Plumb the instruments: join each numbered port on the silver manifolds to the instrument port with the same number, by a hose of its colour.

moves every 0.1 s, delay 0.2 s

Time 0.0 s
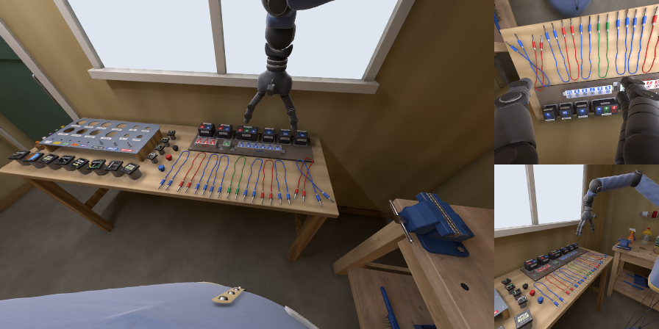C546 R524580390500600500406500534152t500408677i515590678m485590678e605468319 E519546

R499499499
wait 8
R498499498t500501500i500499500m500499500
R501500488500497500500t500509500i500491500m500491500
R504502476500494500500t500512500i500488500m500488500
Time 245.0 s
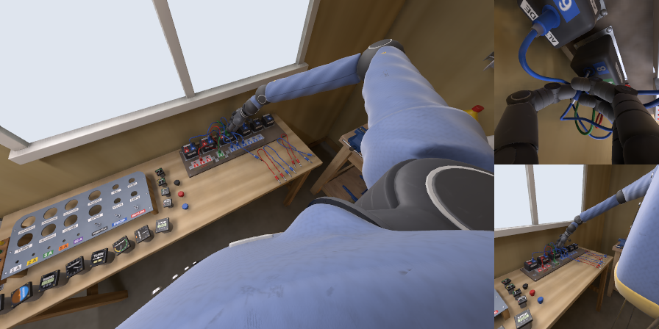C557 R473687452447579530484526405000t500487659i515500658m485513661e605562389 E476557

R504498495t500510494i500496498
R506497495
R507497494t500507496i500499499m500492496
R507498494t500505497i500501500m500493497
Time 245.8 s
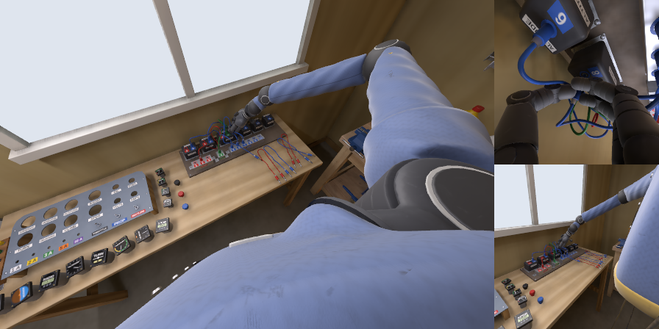C557 R477687450447579531483526405000t500487659i515501658m485514662e610561387 E476557

R501499498i500497499m500490495
Rt500509494i500497498m500489494
Rt500510494i500496498m500488494
hold
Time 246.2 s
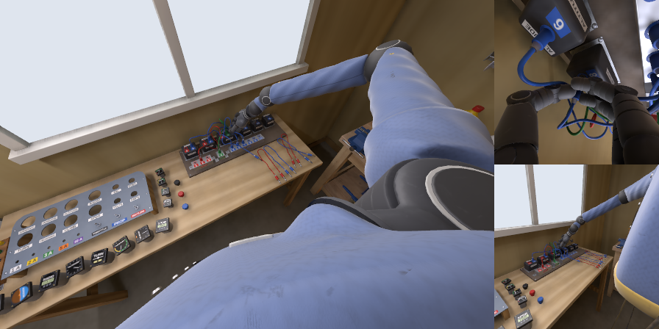C557 R478687449447579531483526405000t500487660i515500658m485514662e610562387 E476557

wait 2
R501500499t500514491i500495496m500486492
R501501499t500520486i500490492m500480488
R501503498t500521484i500488491m500479487
R501505498m500478487
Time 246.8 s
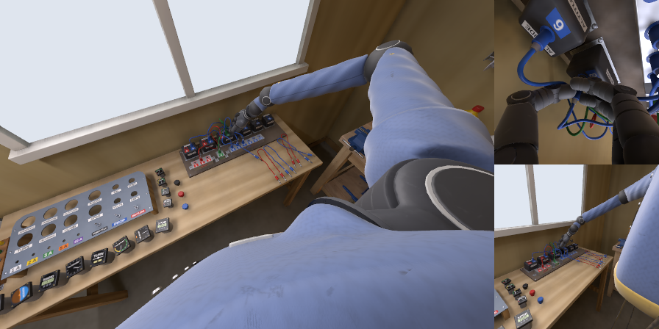C557 R478687449447579531483526405000t500488659i515499658m485515662e610562387 E476557

R500507499i500489492
R501508499t500521485
R501508498
R501507498
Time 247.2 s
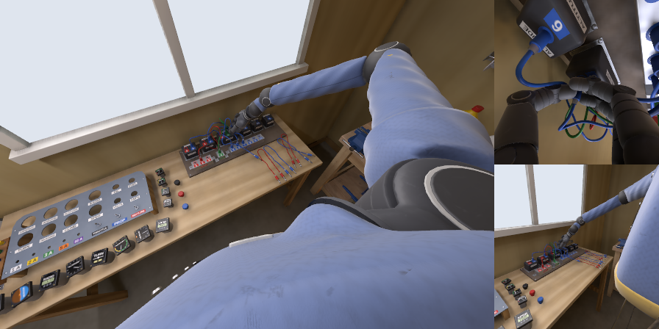C557 R478689449447579531483526405000t500488659i515497657m485515662e610563387 E476557

R501507498499500498500
R501509498497500494500
R502510497495500490500
R502511497494499488500
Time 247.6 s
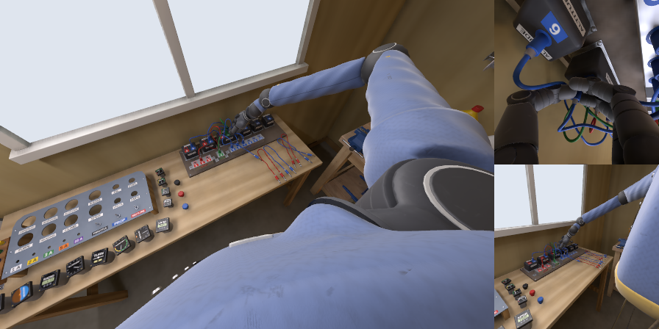C557 R478690450447580530483525405000t500488659i515497657m485515662e609563387 E476557

R502511497493499487500
R503511497493500487500
R503511497494500488500
R504512497496500493500
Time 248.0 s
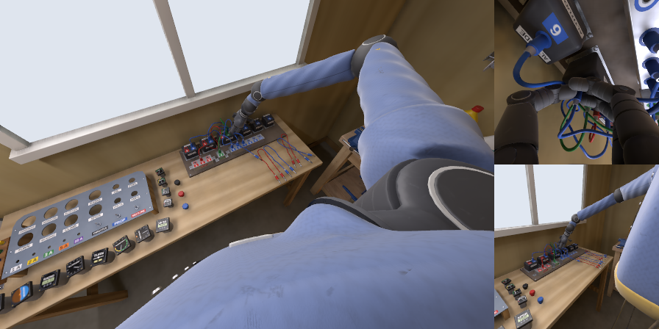C557 R478692450459589523487519403000t500489658i515497657m485515661e601560391 E476557

R504513497
R505515496
R504516496
R503518496499500498500
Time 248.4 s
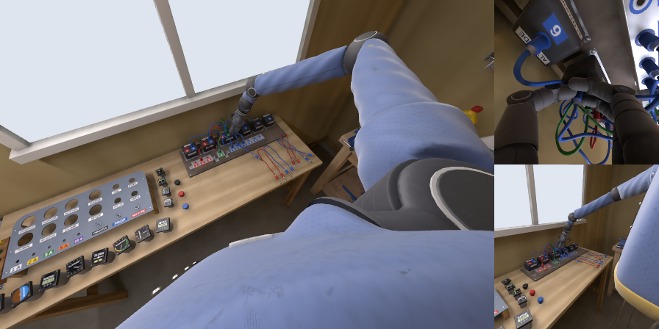C557 R478693450465592519488516402000t500488658i515497657m485515661e595558394 E476557

R503518496499500499500
R499499499500500500500
hold
hold
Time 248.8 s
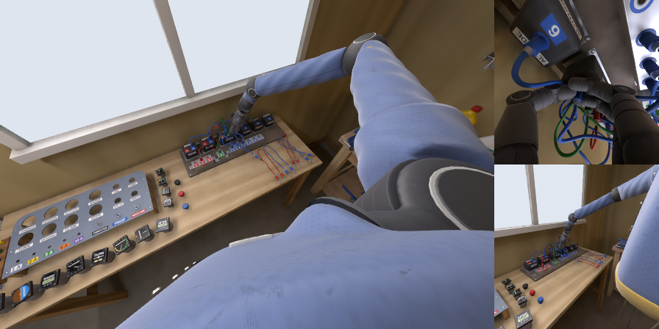C557 R478693450464591518488515402000t500488658i515497656m485514660e594559394 E476557

hold
hold
R499500498m500479489
R499499498t500516489i500495495m500482490
Rt500505495i500507500m500492495
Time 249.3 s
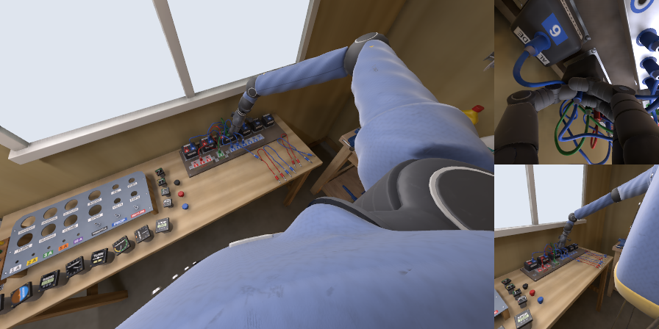C557 R478693449464591519488515402000t500489658i515497657m485515661e595559393 E476557

R500497498t500494500i500519503m500501498
R504489495t500491501i500520503m500504499
R510477491t500491502i500519504m500504500
R520466485501500499500t500493501i500514502m500503500e526481492
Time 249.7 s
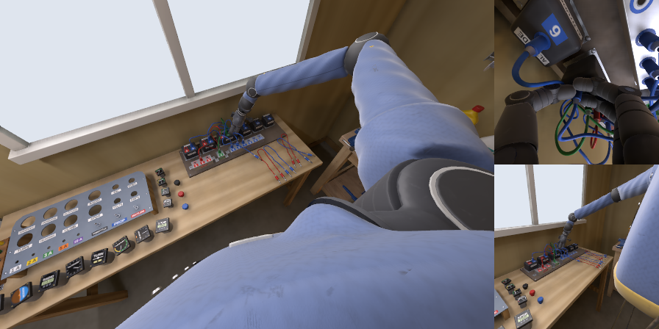C557 R478692449464591519488515402004t500485658i515507658m485516660e595559393 E476557

R529461478501500498500i500511502e532477489
R533465471499500495500
R534473465495502490500i500510502m500499500
R533489459489503483500
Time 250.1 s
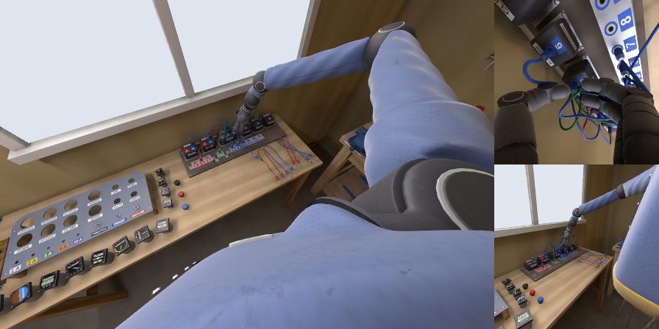C557 R488681442465591521488518402018t500478659i515516659m485520660e606552389 E476557

R531504453484503478500t500502500i500515503
R530517456483504475500t500503500i500499500m500501501
R529524460484504475500i500494500
R529525461485504475500i500493499e445501519
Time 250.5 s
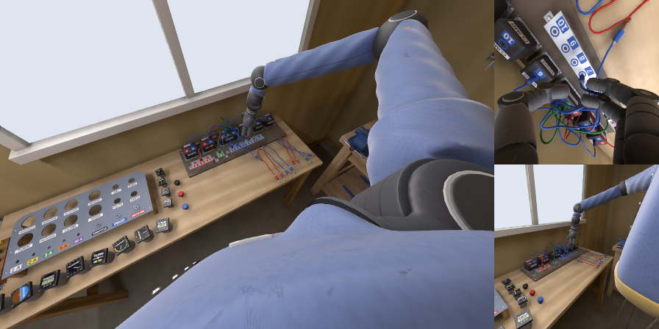C557 R502679426487599511487509401022t500478659i515526661m485518660e607546389 E476557

R528527462486504477500e445506518
R521534469488504481500e450519513
R514542477492503487500e462529508
R508538487496501493500
